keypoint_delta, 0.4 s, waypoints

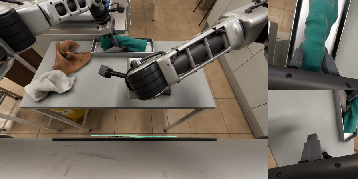R -12 348 236, -17 80 58, 0 -59 81, 0. L -91 400 497, 31 95 6, -1 7 -100, 34. Base. Head 0 62. Camera 1252, 0 88 47, 100 0 0

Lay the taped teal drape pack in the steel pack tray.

R500499500 L499516500501500505501501496 B500500500 E501500
